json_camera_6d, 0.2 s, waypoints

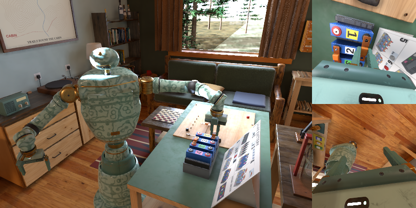R -626 347 1091, -1 87 49, -96 12 -23, 110. L 328 164 1168, 2 91 41, 90 16 -41, 19. Base. Camera 802, -2 -91 -41
{"right": {"position": [-0.626, 0.347, 1.091], "rotation": [0.263, 0.475, -0.840, -0.965, 0.123, -0.232], "gripper": 0.110}, "left": {"position": [0.328, 0.164, 1.168], "rotation": [0.442, -0.378, 0.813, 0.897, 0.164, -0.411], "gripper": 0.019}, "base": [0.000, 0.000, 0.000]}

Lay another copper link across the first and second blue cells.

{"right": {"position": [-0.626, 0.347, 1.091], "rotation": [0.263, 0.474, -0.840, -0.965, 0.123, -0.232], "gripper": 0.110}, "left": {"position": [0.328, 0.166, 1.168], "rotation": [0.442, -0.378, 0.813, 0.897, 0.164, -0.411], "gripper": 0.000}, "base": [0.000, 0.000, 0.000]}
